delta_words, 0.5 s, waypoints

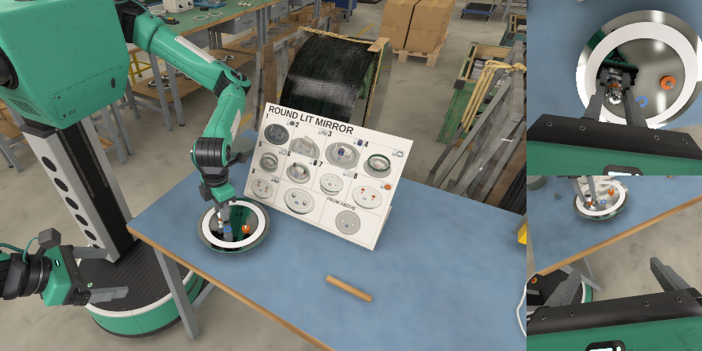R -330 554 370, 59 65 47, 63 -1 -78, 110. L -133 630 609, 0 100 2, 56 1 -83, 32. Base. Camera 686, -1 63 77, 100 2 0

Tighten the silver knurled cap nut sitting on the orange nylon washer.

R right 0 L right 0 cw 29 close 15 B500500500
